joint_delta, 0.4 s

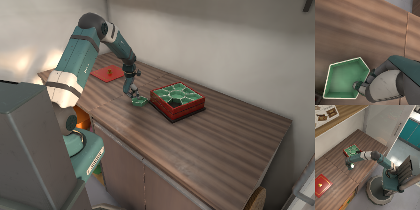R joints 2 46 87 47 -125, 621 -55 22, 33 -50 -80, -44 67 -60, 0, tips 35 48 121, 21 49 122, 5 40 64. Torso joints 543. Base. Camera -333 -409 640, 81 20 -56, 25 -97 1

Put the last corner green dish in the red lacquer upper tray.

Rt490513493i499496498m500500500
